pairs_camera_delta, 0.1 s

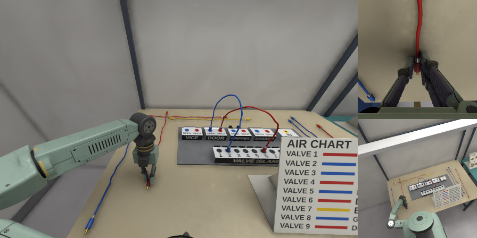R -123 243 515, 0 92 39, 100 2 -5, 14. Base. Camera 515, 0 -82 -57

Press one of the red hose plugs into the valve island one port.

position x=-1 y=+1 z=+1 rotation rx=-0.2 ry=-0.3 rz=+0.2 grip=-14 | base forward=+0 left=+0 turn_left=+0.0
